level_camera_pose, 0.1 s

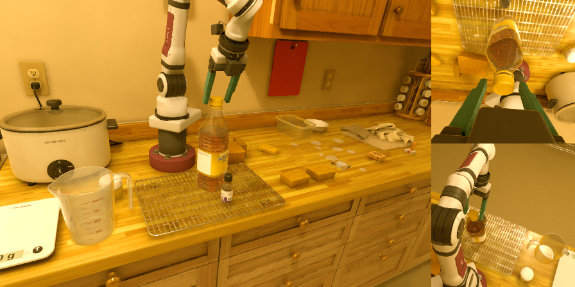R 14 171 698, -18 91 39, -91 0 -41, 53. Camera 466, 2 40 92, 100 -6 0
R503543424482591539409500459053

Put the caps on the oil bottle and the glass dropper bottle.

R504538422483591539409500459060
